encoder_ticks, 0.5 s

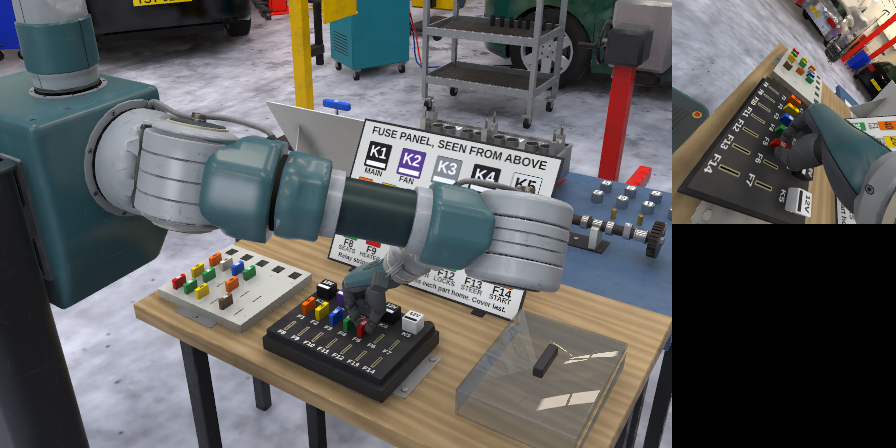R joints 68 60 -103 104 110 -36 -65, 418 -131 915, 1 5 -100, 2 100 5, 0, tips 15 38 124, 16 58 125, 7 45 63, -10 42 56, -22 42 51. Torso joints 833. Base. Camera -364 -674 1610, 70 53 -47, 59 -81 -4
2822,2725,880,3231,3298,1633,1303,0,15,38,124,16,58,125,7,45,63,-10,42,56,-22,42,51,833,0,0,2048

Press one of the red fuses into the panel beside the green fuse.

2865,2712,872,3287,3237,1631,1418,4,15,34,124,16,61,125,7,45,64,-10,42,57,-22,42,51,833,0,0,2048
